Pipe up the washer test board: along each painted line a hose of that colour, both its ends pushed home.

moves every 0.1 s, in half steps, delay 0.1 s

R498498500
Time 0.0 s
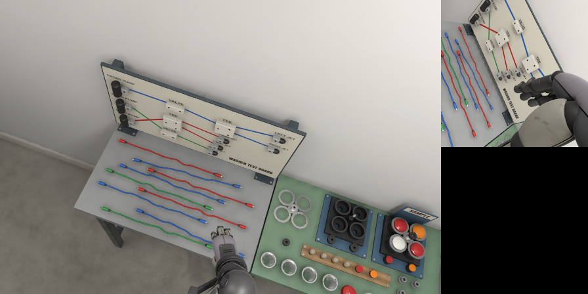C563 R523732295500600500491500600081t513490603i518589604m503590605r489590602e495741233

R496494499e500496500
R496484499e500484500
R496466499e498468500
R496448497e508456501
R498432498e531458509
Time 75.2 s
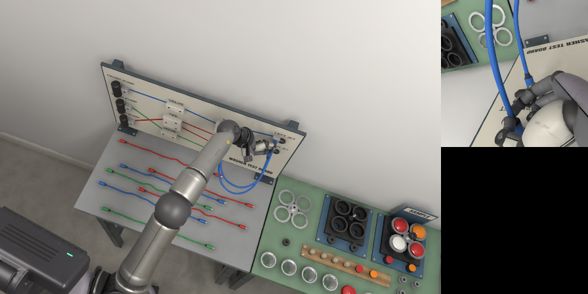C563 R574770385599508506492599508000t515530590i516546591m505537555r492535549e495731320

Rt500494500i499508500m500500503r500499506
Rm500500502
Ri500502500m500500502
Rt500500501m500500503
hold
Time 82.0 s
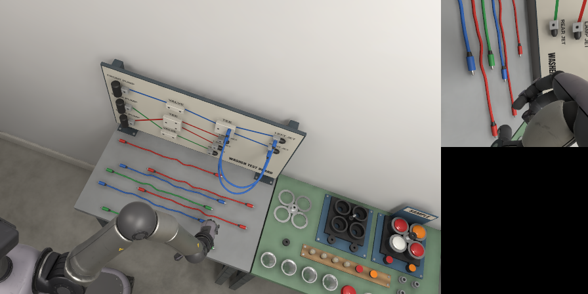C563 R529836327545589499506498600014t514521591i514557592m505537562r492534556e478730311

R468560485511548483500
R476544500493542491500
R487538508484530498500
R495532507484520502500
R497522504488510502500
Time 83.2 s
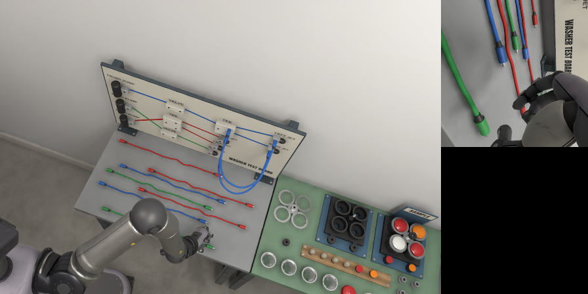C563 R525848326549586483533500594014t514521591i514557592m505537562r492534556e480738319

R500500502
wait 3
R498498500
hold
hold
R500514498500498498500t500501500i500499500
R503532494500496498500t500505498i501496498m500500499r500500499
R505550493498496498500t500502500i500499500m499500500r500500499
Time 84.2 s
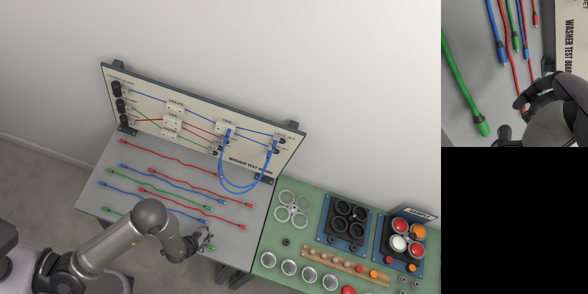C563 R526849325549585483532500595012t514522590i514556591m505537562r492534556e481739319

R505556493498496498500t500505499i501496499m500500499
R505548495t500501501i500499501m500500501r500500501
R501536496t500501499i500498499m501500500r500500501
R500520498t501505498i501494498m500500498r500500498
Rt500500499i500499500m500501500r500500499
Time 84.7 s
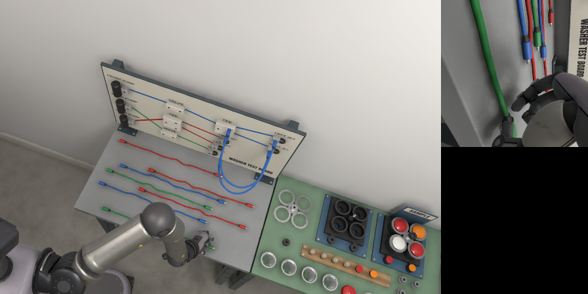C563 R527858324551585484530500595006t514526589i515553590m506536562r492534555e486748319

Rt501503499i501496499m500500499r500500498
Rt500501502i500498502m500500502r500500501
Rt500502502
Rt500502501i500497501
Rt500503501i500496501r500500501
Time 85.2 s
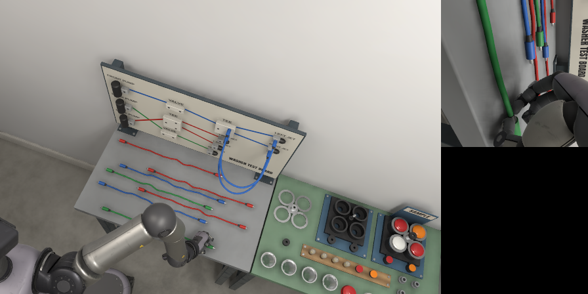C563 R527859325551585484530500595001t515529590i515549591m505536563r492534555e486748319

Rt500504500i500495500
Rt500501499i500499499
Rt500506497i501494497m500500498r500500498
Rt501511494i502490494m500500497
Rt501510495r500500497
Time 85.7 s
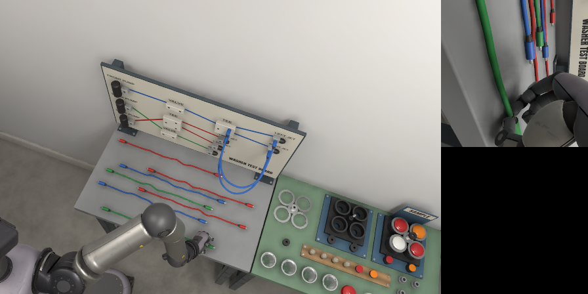C563 R527859325551585484530500595000t515530590i515547591m505537561r492534554e486748319

Rt501511494i502490494m500500497
Rt501509496i502491496m500500497r500500498
Rt501510495i502491495r500500498
Ri501490495m500500497r500500498
Ri498491495r500500498
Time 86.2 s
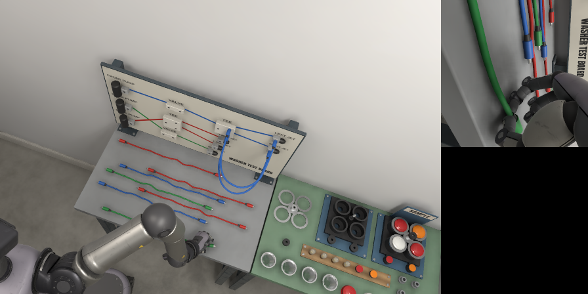C563 R527858325551585484530500595000t515531590i520545591m505537557r492534551e486748319

Rm500500497r500500498
Rt502508496i501492496r500500498
Rt501509495i499491495m500500498r500501498
Rt501510495m500501498
hold
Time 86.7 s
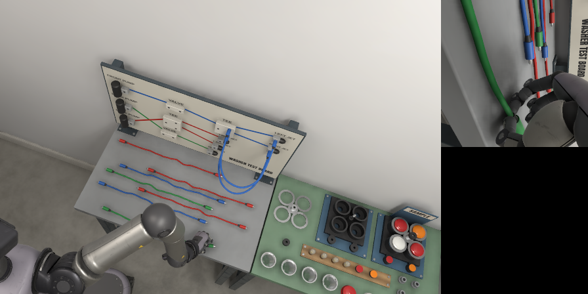C563 R527858324551585484530500595000t514531590i518546591m505537553r492535548e486748319

Rt502511494i500490494r500501499
R504490499498496502500t502513493i500488493
R510476499494492501500t502514492i501487492
R519442507482486497500t502512493i501488493r500501499e467446507
R524410514468480495500t502508496i501492496e441424520
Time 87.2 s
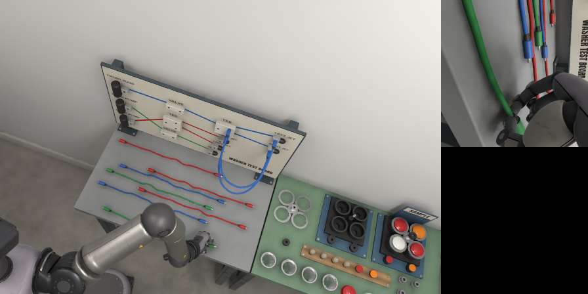C563 R528856324550585483527503596000t514531590i516546591m505538553r492536547e485745319

R528378526451478489500t502506497i501494497
R532356533438480483500t501506497i500494497
R531340537428484479500
R529332535425490477500t501507497
R525326522426492481500i500493496
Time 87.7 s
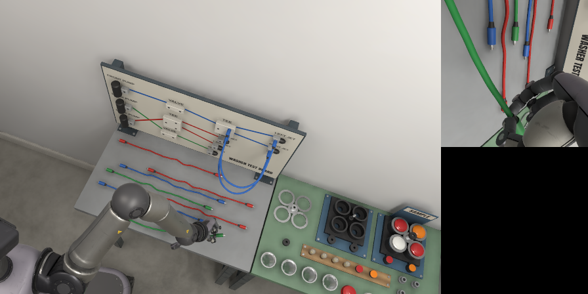C563 R535830330562568461516538591000t514530590i516546592m505538553r492536546e463728327

R523324507427494485500i500494497
R523322497430494492500t502508496i501493496
R525322494432490494500t502507497
R525326508434484496500t502509496
R526332528434476494500t502510495i502491495
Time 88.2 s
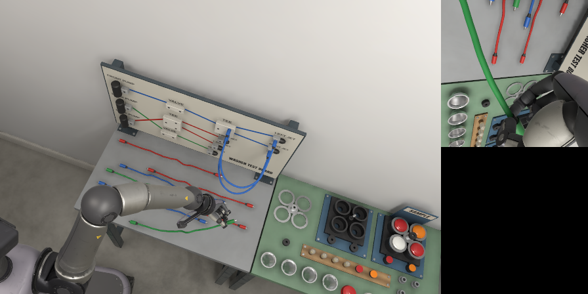C563 R540795331569540440515573566000t514530590i516546592m505538553r492536546e454716316

R525346560437468487500t502512494i502490494
R525362589442462479500t502513493i502489493
R526380613449456472500t503514492i503487492
R523396631456452467500i502487491
R519410642467450465500t502514492
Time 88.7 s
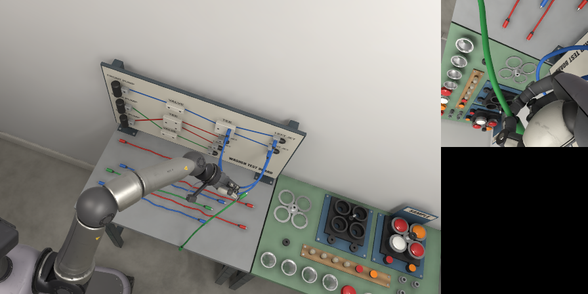C563 R546768347586509450513591538000t514531590i516546591m505538553r492536546e452716319

R512420651475446462500
R499434658485444465500
R485448659494440469500
R454474651505434482500
R424500634512432498500
